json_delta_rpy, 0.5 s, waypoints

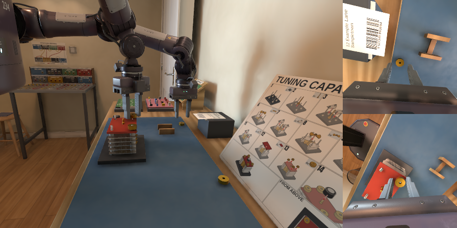R 435 40 967, 0 0 -100, 85 52 0, 32. L 661 175 911, 0 -1 -100, -100 0 0, 40. Base. Camera 380 -562 1148, 29 91 -29, 96 -29 4

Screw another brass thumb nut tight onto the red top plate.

{"right": {"position": {"x": 0.6, "y": 0.2, "z": -0.1}, "rotation": {"roll": 0.4, "pitch": -0.1, "yaw": 66.8}}, "base": {"forward": 0.1, "left": -0.1, "turn_left": 0.0}}
